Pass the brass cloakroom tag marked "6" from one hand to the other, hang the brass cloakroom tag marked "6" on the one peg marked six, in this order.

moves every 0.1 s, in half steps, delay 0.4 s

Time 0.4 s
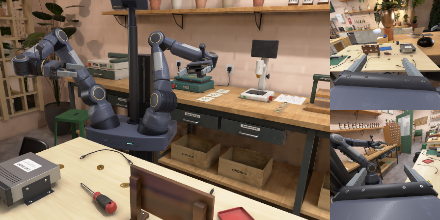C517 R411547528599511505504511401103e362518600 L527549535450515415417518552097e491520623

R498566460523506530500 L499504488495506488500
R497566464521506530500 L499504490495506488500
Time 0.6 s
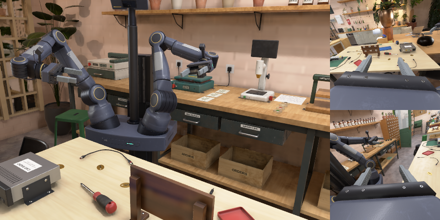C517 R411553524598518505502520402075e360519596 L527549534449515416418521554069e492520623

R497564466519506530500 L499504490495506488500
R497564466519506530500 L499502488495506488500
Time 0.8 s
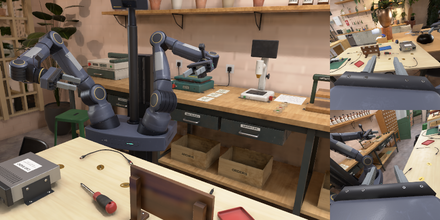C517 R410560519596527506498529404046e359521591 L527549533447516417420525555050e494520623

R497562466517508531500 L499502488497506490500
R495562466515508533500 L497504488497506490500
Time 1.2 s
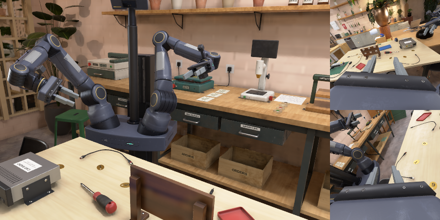C517 R410575511588547508486542410038e359524582 L526550530445518418426534558050e497519622

R491552469509508535500 L499502490495508490500
R489550469509508535500 L497502490495508490500
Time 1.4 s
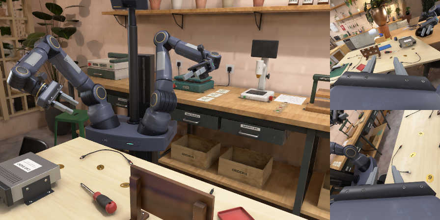C517 R409581508583554509480545413038e360525577 L526551529444519419428536559050e499519622

R489546469507508535500 L497504490495506488500
R487542469503508536500 L497504490495506488500
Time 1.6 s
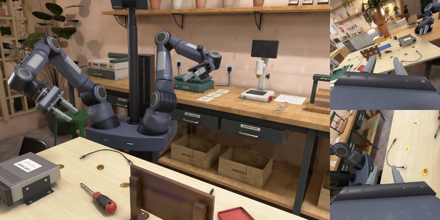C517 R409589503574566510470547417038e361526572 L526551527443520421432542560050e500519622

R487538469501508536500 L497504490495508490500
R487532467499508536500 L497504490493508491500
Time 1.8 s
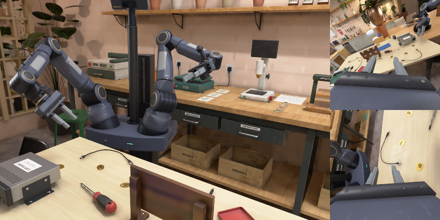C517 R407595499565575511461545420038e364527568 L525552526441521422435545561050e502519621

R487528467499506536500 L495504490493506491500
R487522467497506534500 L495502490495506490500
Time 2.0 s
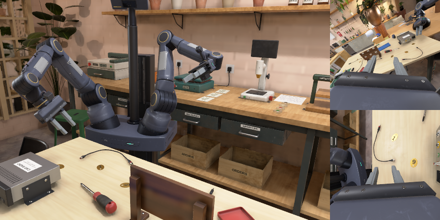C517 R406600495555583511453542422038e367528564 L525552525440522423439549562050e504518620

R487518465493506535500 L495504490495508488500
R487514463491506535500 L497504490495508488500
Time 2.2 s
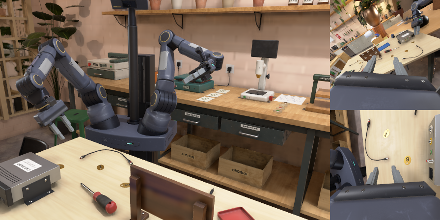C517 R405603493546588511447537423038e371528561 L525553524439523424442552563050e506518620

R489510463491506535500e538504480 L497504490495506490500
R491524471491504529500 L495502492495506492500
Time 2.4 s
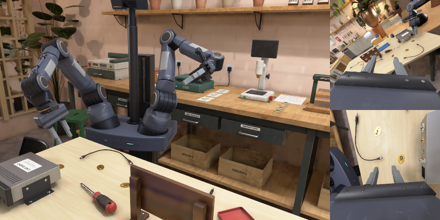C517 R403607488531595509440527425038e375528557 L524553522438524425446556563050e507518619

R494548482494502517500 L495502494495506494500
R497554494497502508500 L498500496495504494500
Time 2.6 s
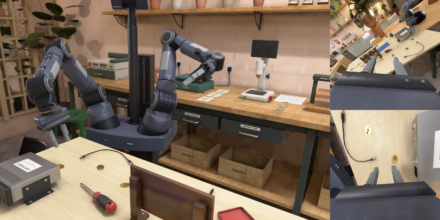C517 R402609483518598506435517426038e380529555 L524554520437525427451560563050e509518618

R498542500 L498500498
R498524502
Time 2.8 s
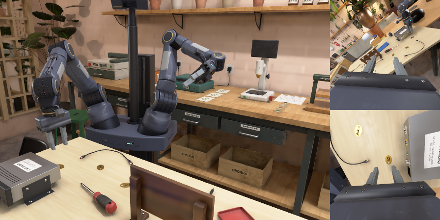C517 R401611479506600502432506427038e384529552 L523554519436526428454563563050e510517617

L500498502500500498500
L500498504
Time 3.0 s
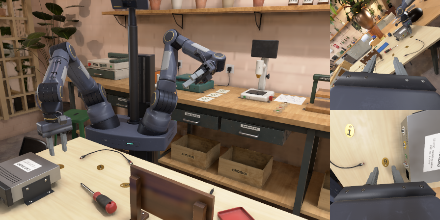C517 R400615478501600501431502427038e387531550 L523555518435526429457564563050e512517617

hold
hold
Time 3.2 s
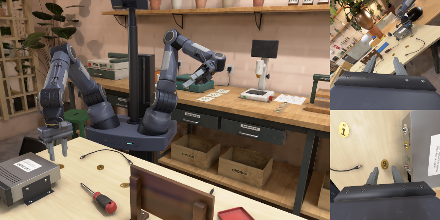C517 R400620477500600500431500428038e388532549 L523555518435526429458565563050e512517616

hold
hold
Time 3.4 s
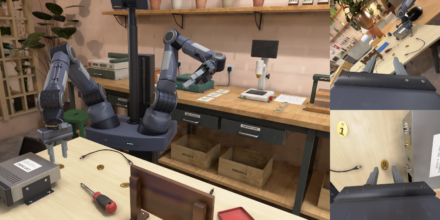C517 R400622477500600500431500428038e387532548 L523555518435527429458566563050e512517616

R500496504 L498498504
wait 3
R498510502500498500500
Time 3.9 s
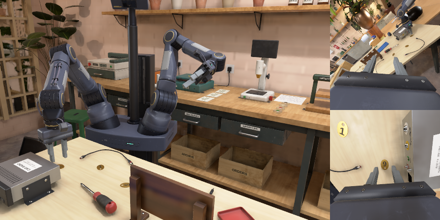C517 R400622478500600500431500428038e387532548 L523555518435527429459566563050e512517616

R498522504
R498534504500498500500
R498538504500496500500
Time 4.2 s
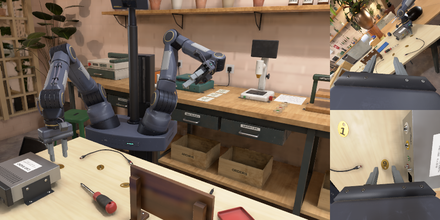C517 R400621478500600500431500428038e387532549 L523555518435527429459566563050e512517617

R500532504
R500520502
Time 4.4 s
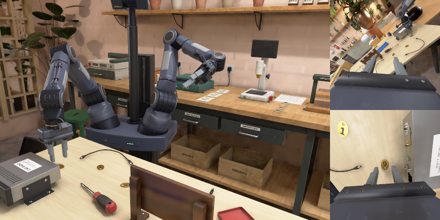C517 R400622478500600500431500427038e387532548 L523555518435527429459566563050e512517617

R500510502 L500498504
R498510502500500500497
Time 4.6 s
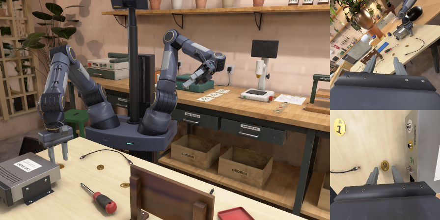C517 R400626478500600500432500427038e387533547 L523555518435527429459566563050e512517617

hold
hold
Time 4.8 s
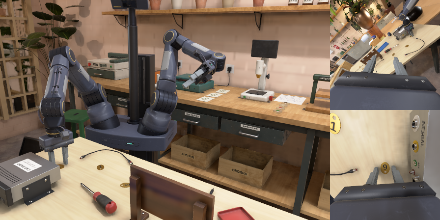C517 R400630478500600501433500426038e387535546 L523555518435527429459566563050e512517617

hold
hold
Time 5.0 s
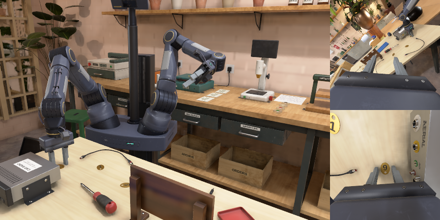C517 R400630478500600500433500426038e387535546 L523555518435527429459566563050e512517617

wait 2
R500510502500500500497
hold
R498510500500500500497
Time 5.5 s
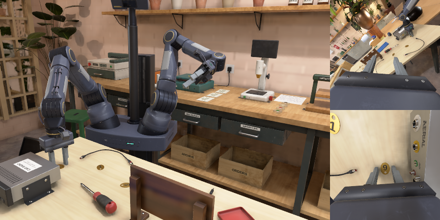C517 R400630478500600500433500426037e387535546 L523555518435527429459566563050e512517617

hold
R498510502500500500497
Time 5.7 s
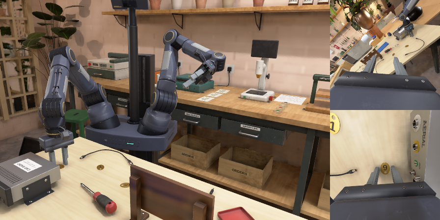C517 R400630478500600500433500426035e387535546 L523555518435527429459566563050e512517617

hold
hold
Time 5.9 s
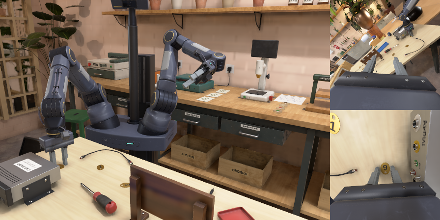C517 R400630478500600500433500426032e387535546 L523555518435527429459566563050e512517617

hold
hold
R498498502 L493500495496506496500
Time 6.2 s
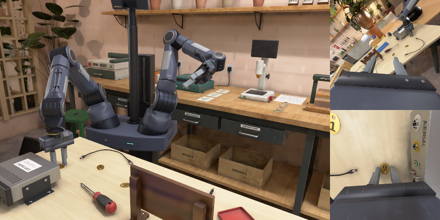C517 R400630478500600500433500426028e387535546 L523555518435527429459566563050e512517617

R500482502500498500500 L489502487489510491500
R506462499496492498500 L486504481484516483500
R512452501491484495500 L484504481480520480500
R518460502487478493500 L484506477478520480500
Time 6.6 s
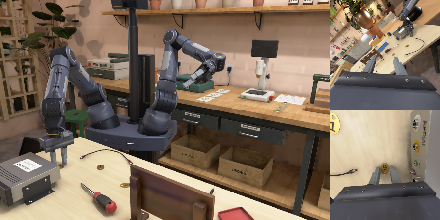C517 R400630478500600500433500426028e387535546 L523555518435527429459566563050e512517617

R520470502485474493500 L480506478478520480500
R522476502485470493500 L480506478476520482500
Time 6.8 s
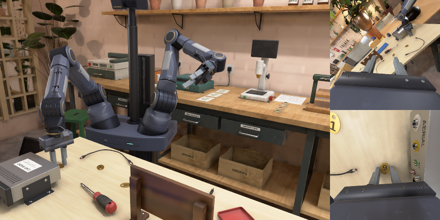C517 R400630478500600500433500426028e387534547 L522555517433527430462568563050e514517616

R522478502485470491500e474490522 L480506478476520482500
R524480504485472491500 L478508476476520482500
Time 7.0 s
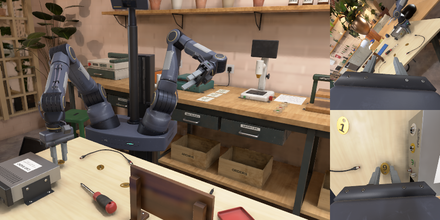C517 R401624478502600497438499422028e387532549 L520556514430527434474576559050e517517613

R522480504485472491500 L476508478476520482500
R522478502483470492500 L476508480474522484500
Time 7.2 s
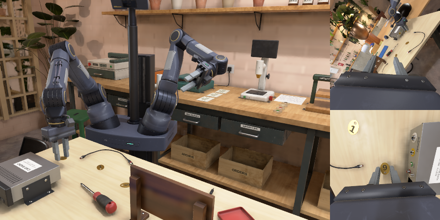C517 R404620478505600492446496416028e385529552 L518556511427527437484583554050e521516611

R522480502485472491500 L476508480474520484500
R522480504485472491500 L474510480474520484500
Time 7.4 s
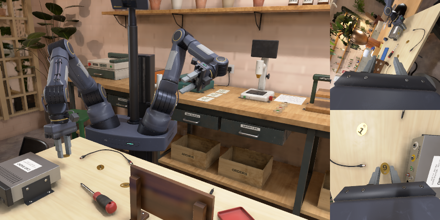C517 R406618478509599487456492411028e383528555 L516557508424526441494588547050e524516607

R522480504485472491500 L474510480475520486500
R522480504485472491500 L472510480475520486500
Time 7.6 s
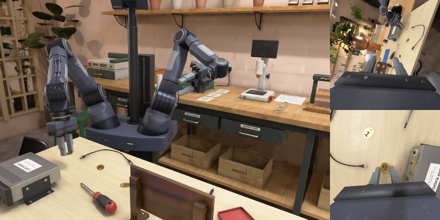C517 R408617478512598484463489408028e380527557 L514558506422526443501591541050e526515603

R524478504485472491500 L470510481473520486500
R525478506485472493500 L470510483473520488500
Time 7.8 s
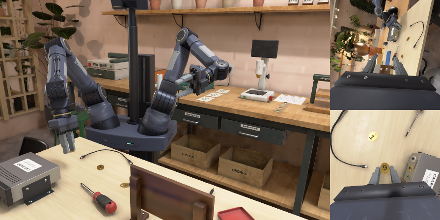C517 R411614478519596479475484404028e378526559 L511559503418526448512595529050e528515599

R525478506485470491500 L470510483473520488500
R522480504485470491500 L468510483471520489500
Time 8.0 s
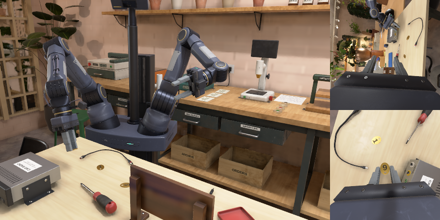C517 R414612478524594476485479403028e376526561 L508561500416526453519596518050e529514594

R522480504485472491500 L466512485471520491500
R525478506485472491500 L468512485471518493500
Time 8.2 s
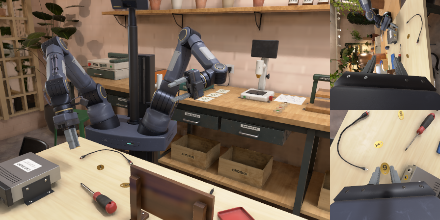C517 R417610478530592473495474404028e373526562 L505562498414526457525597507050e530514590

R523478506485472491500 L468512485471518493500
R523480506485472491500 L464512485471520491500
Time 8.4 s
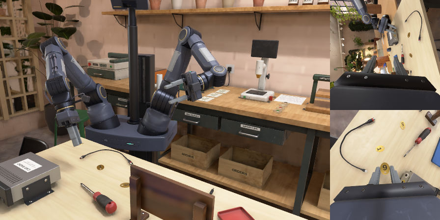C517 R420607479536589472505468405028e371526563 L502563496411525461530595494050e530513584

R523480506485472493500 L463512487471520493500
R525478508485470493500e473520494 L463514489469518495500
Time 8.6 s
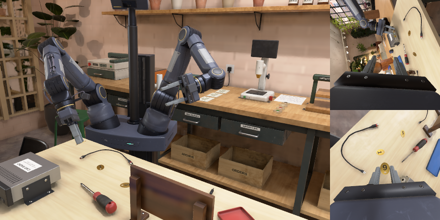C517 R422605479542586471515462409028e369527564 L498565494409524465532593481050e529512579

R525478508485472491500 L465514489469518495500
R523480506485472491500 L463514491469518495500
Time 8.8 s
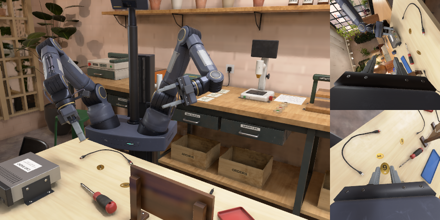C517 R424603479546584471521458412028e366528564 L495566492408523468533590472050e528512574

R523478506485472491500 L463514491469518495500
R523478508485470491500 L461514492470518497500
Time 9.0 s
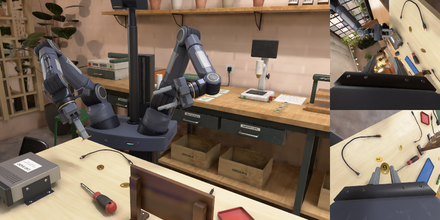C517 R427601480553580472531451419028e364530564 L490568490406523474533584456050e526512569

R523478508485472491500 L459516494472518497500
R523480508485472491500 L459516496470518497500
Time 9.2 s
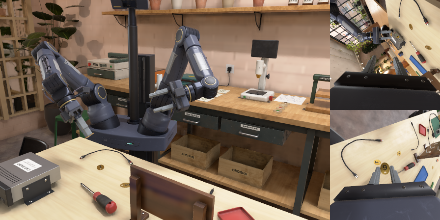C517 R430598480558577473538445425028e361532563 L486570488405522478531577444050e525512564

R523478508483472492500 L459516496468518499500
R523478508485472493500 L459516496468518501500
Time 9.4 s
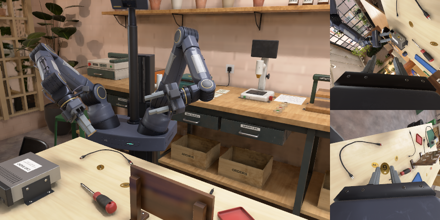C517 R433596481563574476544440433028e359534562 L482571487404521482528569433050e523512559

R523478508485470493500 L458516498470518501500
R523480510485470491500 L458518500470518501500
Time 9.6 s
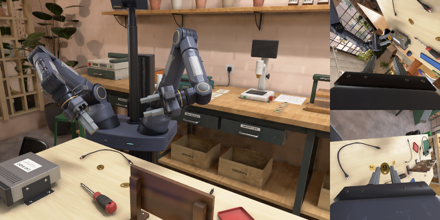C517 R435594482568570479549435442028e357537561 L478573486403521487524561425050e522513555

R521480510485472491500 L458518500468518501500
R521480510485474493500 L458518502468518503500
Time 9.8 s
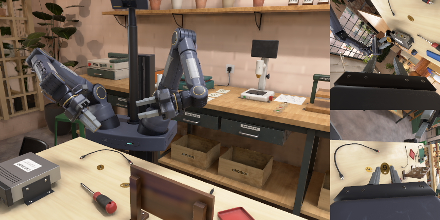C517 R438592482572567482553430452028e356539559 L473575485402520491518551416050e520514551

R519482508487476493500 L458518502470516503500
R515484507491480495500 L464516503474512502500
